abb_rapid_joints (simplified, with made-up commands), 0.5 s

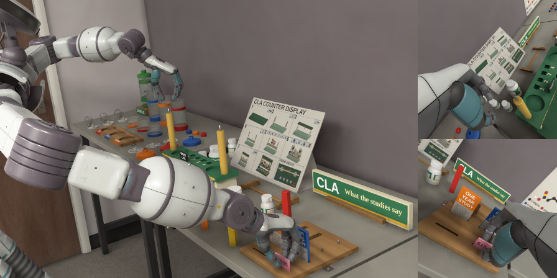R joints 114 77 -122 93 86 -12 3, 709 -542 44, 17 5 -98, 95 26 18, 15, tips 22 40 153, 33 76 155, 9 76 155. L joints 142 78 -113 125 77 -60 37, 623 330 332, 0 0 -100, -97 25 0, 26, tips 22 -35 153, 34 -81 155, 9 -81 154. Torso joints 481. Base. Camera 269 -1640 744, 24 93 -29, 96 -28 -10
T_ROB_R: MoveAbsJ [114.2,77.5,-122.2,93.1,85.7,-11.9,3.2], v10, fine, tool0;
T_ROB_R: g_MoveTo 14.9;
T_ROB_R: Set_thumb [21.9,40.5,152.8];
T_ROB_R: Set_index [33.3,75.8,154.7];
T_ROB_R: Set_middle [9.3,75.8,154.6];
T_ROB_L: MoveAbsJ [142.0,77.8,-112.8,124.8,77.2,-60.2,36.7], v10, fine, tool0;
T_ROB_L: g_MoveTo 26.3;
T_ROB_L: Set_thumb [21.9,-34.5,152.9];
T_ROB_L: Set_index [33.6,-81.3,154.7];
T_ROB_L: Set_middle [9.0,-81.2,154.1];
Set_torso [480.6];
Set_base [0.0,0.0,0.0];

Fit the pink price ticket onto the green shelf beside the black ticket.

T_ROB_R: MoveAbsJ [114.1,77.5,-122.2,93.1,85.5,-11.9,3.4], v10, fine, tool0;
T_ROB_R: g_MoveTo 5.8;
T_ROB_R: Set_thumb [20.9,44.5,153.8];
T_ROB_R: Set_index [33.3,70.8,154.7];
T_ROB_R: Set_middle [9.3,70.8,154.6];
T_ROB_L: g_MoveTo 26.1;
T_ROB_L: Set_thumb [21.8,-34.7,152.9];
T_ROB_L: Set_index [33.6,-81.2,154.7];
T_ROB_L: Set_middle [9.3,-80.9,153.7];
Set_base [0.0,-0.1,0.0];
